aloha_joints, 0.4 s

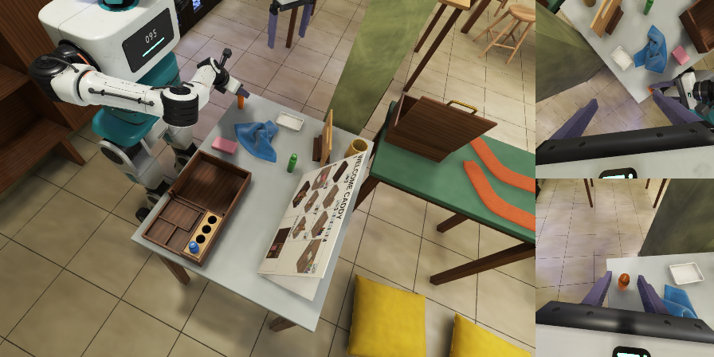R joints 91 -10 -111 102 -129 41 -123, 304 257 100, 15 62 -77, 97 -24 0, 60. L joints 139 55 -122 94 116 -98 3, 440 340 338, 0 0 -100, -50 -87 0, 128. Torso joints 386. Base. Camera 712 -567 935, -13 50 -86, 91 41 10
[2.422, 0.968, -2.132, 1.648, 2.031, -1.713, 0.055, 1.00, 1.581, -0.169, -1.937, 1.778, -2.248, 0.710, -2.149, 0.47, 0.386, 0.000, 0.000, 0.000]

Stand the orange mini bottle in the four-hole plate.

[2.422, 0.968, -2.132, 1.647, 2.031, -1.713, 0.055, 1.00, 1.530, -0.173, -1.971, 1.751, -2.309, 0.697, -2.134, 0.47, 0.386, 0.000, 0.000, 0.000]
